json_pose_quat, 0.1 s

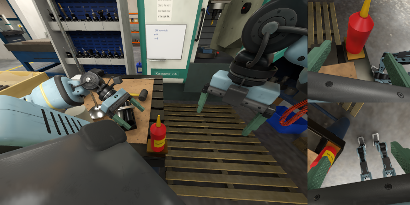R 428 58 1155, 0 0 -100, 0 -100 0, 110. L 310 313 1065, 28 -78 -56, -94 -34 0, 95. Camera 153 59 1371, 57 54 -63, 69 -73 0
{"right": {"position": [0.428, 0.058, 1.155], "rotation": [0.000, -1.000, 0.000, 0.000], "gripper": 0.110}, "left": {"position": [0.310, 0.313, 1.065], "rotation": [0.271, 0.721, -0.509, 0.384], "gripper": 0.095}}

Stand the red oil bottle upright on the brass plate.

{"done": true}
